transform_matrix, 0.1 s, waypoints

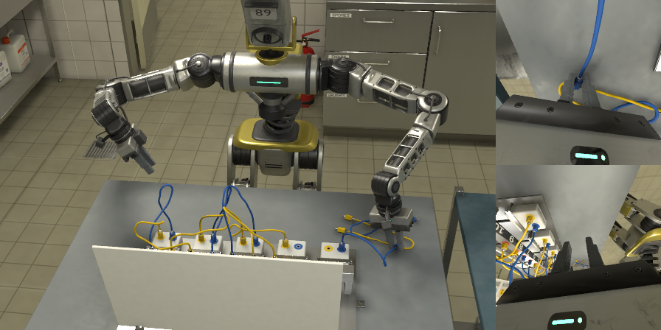R 379 -320 201, -9 47 -88, -98 -18 1, 28. L 446 399 20, 8 23 -97, -34 -91 -24, 15. Base. Camera 1820 221 1240, -81 -14 -57, -15 99 -4
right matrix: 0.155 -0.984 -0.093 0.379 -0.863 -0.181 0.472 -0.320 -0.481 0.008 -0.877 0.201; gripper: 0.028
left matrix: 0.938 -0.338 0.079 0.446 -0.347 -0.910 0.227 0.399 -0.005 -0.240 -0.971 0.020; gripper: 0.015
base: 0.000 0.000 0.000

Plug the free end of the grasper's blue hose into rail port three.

right matrix: 0.162 -0.982 -0.094 0.379 -0.863 -0.187 0.469 -0.319 -0.479 0.005 -0.878 0.201
left matrix: 0.938 -0.338 0.079 0.447 -0.347 -0.911 0.224 0.399 -0.004 -0.238 -0.971 0.033; gripper: 0.000
base: -0.001 0.000 0.000
